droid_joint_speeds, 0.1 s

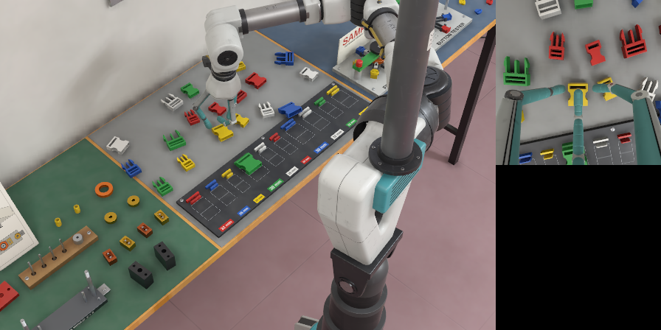R joints 82 49 -88 98 -105 83 10, 544 -198 34, 11 -5 -99, -76 -65 -5, 43, tips 0 -33 200, 31 18 200, 14 -8 183. Torso joints 348. Camera -310 765 1362, 41 -51 -76, -79 -61 -1

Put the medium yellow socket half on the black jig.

[-0.08, 0.05, 0.00, 0.00, -0.04, -0.15, -0.03, 0.75, 0.000, 0.000, 0.000, 0.000, 0.000, 0.000, 0.000, 0.000, 0.000, 0.000]
